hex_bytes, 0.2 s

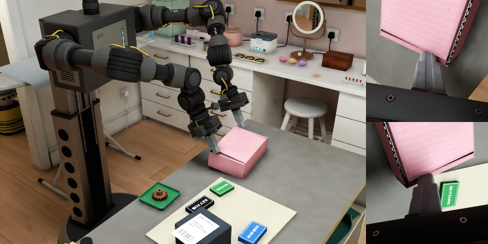R 99 787 1262, 40 90 -18, 77 -44 -47, 0. L 213 787 1445, 34 90 -29, -77 44 47, 0. Base. Camera 881, -1 47 88, 100 2 0

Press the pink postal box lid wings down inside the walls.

7FC7D582C7677FA7F8FFF7F982B83489080480AFF8800800800
